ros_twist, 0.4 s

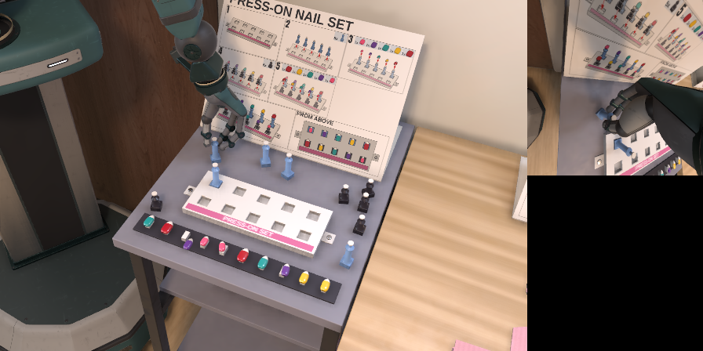R 319 344 39, 9 -41 -91, 14 91 -40, 15, tips 15 30 124, 24 59 126, 6 62 125. Base. Camera 1100 -26 828, -59 37 -72, 51 86 2

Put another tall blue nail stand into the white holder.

twist: {linear: {x: 0.000, y: 0.000, z: 0.000}, angular: {x: 0.00, y: 0.00, z: 0.00}}
gripper: {position: 0.009}
thumb: {thumb_x: 0.000, thumb_y: -0.003, thumb_z: 0.000}
index: {index_x: 0.001, index_y: -0.005, index_z: 0.000}
middle: {middle_x: 0.000, middle_y: -0.014, middle_z: 0.000}
cmd_vel: {linear: {x: 0.000, y: 0.000}, angular: {z: 0.000}}
